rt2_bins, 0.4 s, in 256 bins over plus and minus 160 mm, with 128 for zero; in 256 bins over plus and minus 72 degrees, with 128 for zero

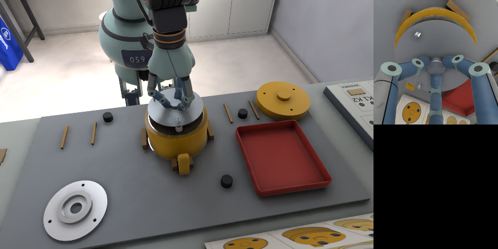R 468 83 143, 1 0 -100, -7 100 0, 22, tips 0 -19 147, 17 10 146, -17 10 146. Base. Camera 881 52 518, -66 9 -74, 16 99 -2

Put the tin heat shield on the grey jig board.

0 133 125 151 128 128 128 241 128 129 127 127 127 128 130 127 127 128 128 128
